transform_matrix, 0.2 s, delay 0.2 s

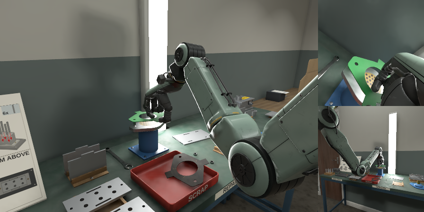R 706 80 137, 1 0 -100, 94 35 0, 16, tips 23 31 129, 23 80 131, 8 52 83, -13 50 74. Base. Camera 54 292 396, 91 -30 -28, -32 -95 0
matrix: -0.354 0.935 0.006 0.706 0.935 0.354 -0.002 0.080 -0.004 0.005 -1.000 0.137; gripper: 0.016; thumb: 0.023 0.031 0.129; index: 0.023 0.080 0.131; middle: 0.008 0.052 0.083; ring: -0.013 0.050 0.074
base: 0.000 0.000 0.000

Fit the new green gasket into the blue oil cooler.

matrix: -0.354 0.935 0.008 0.706 0.935 0.354 -0.002 0.080 -0.004 0.007 -1.000 0.134; gripper: 0.001; thumb: 0.023 0.033 0.127; index: 0.024 0.076 0.129
